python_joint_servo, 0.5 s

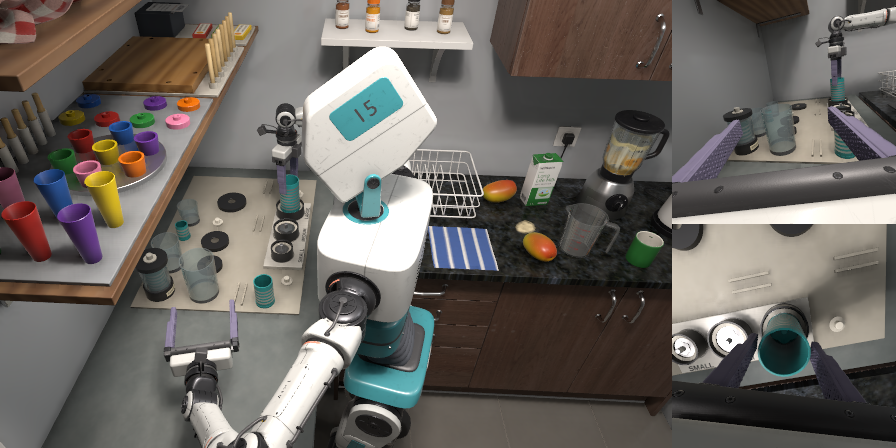R joints 105 74 -102 95 -86 92 25, 444 -446 150, 1 0 -100, -8 -100 0, 77. L joints 90 83 -129 118 -145 -39 -152, 422 172 188, 47 -88 0, -88 -47 0, 128. Torso joints 397. Base. Camera -104 815 1105, 22 -74 -64, -96 -29 1
right.servo_j([1.836, 1.289, -1.777, 1.654, -1.497, 1.598, 0.441])
right.gripper.move(0.077)
left.servo_j([1.575, 1.450, -2.247, 2.057, -2.538, -0.679, -2.644])
left.gripper.move(0.128)
torso.move(0.397)
base.move(0.000, 0.000, 0.000)

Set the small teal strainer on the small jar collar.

right.servo_j([1.931, 1.230, -1.738, 1.617, -1.468, 1.697, 0.484])
right.gripper.move(0.057)
left.servo_j([1.572, 1.447, -2.247, 2.053, -2.535, -0.682, -2.649])
torso.move(0.398)
